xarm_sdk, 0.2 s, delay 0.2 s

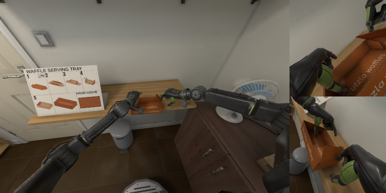R 551 -207 57, 23 21 -95, 69 65 31, 30, tips 15 15 124, 15 76 125, 6 44 74, -10 40 66, -21 39 59. L 606 -32 44, 50 -26 -82, -74 36 -57, 61, tips 14 4 123, 15 -99 125, 6 -44 75, -10 -40 66, -21 -39 59. Base. Head -7 42. Camera 104 -12 525, 74 -9 -67, -12 -99 0
right.set_servo_cartesian([551.0, -207.0, 56.9, 161.9, 0.2, 133.5])
right.set_gripper_position(262)
right.move_thumb(15.1, 15.4, 124.5)
right.move_index(15.0, 76.2, 125.5)
right.move_middle(5.8, 43.7, 73.9)
right.move_ring(-10.0, 40.1, 66.3)
right.move_little(-21.3, 38.9, 59.2)
left.set_servo_cartesian([606.4, -31.6, 44.0, -145.4, -0.8, -116.3])
left.set_gripper_position(538)
left.move_thumb(13.8, 4.2, 123.4)
left.move_index(14.9, -99.4, 125.4)
left.move_middle(5.9, -43.7, 74.8)
left.move_ring(-9.9, -40.1, 65.7)
left.move_little(-21.2, -39.2, 59.4)
base.move(0.0, 0.0, 0.0)
head.move(-6.9, 41.9)

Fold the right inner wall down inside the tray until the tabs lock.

right.set_servo_cartesian([552.3, -171.0, 53.4, 161.2, 0.1, 144.8])
right.set_gripper_position(282)
right.move_thumb(14.9, 15.1, 124.5)
right.move_index(14.9, 80.2, 125.4)
right.move_middle(5.8, 43.8, 73.9)
right.move_ring(-10.1, 40.3, 65.9)
right.move_little(-20.8, 38.9, 59.4)
left.set_servo_cartesian([606.3, -29.9, 33.0, -145.3, -0.8, -116.0])
left.set_gripper_position(651)
left.move_thumb(14.2, 16.9, 120.1)
left.move_index(15.0, -98.9, 125.3)
left.move_middle(5.9, -43.5, 74.8)
left.move_ring(-9.9, -40.1, 65.8)
left.move_little(-20.9, -39.2, 59.5)
base.move(0.1, 0.1, 0.0)
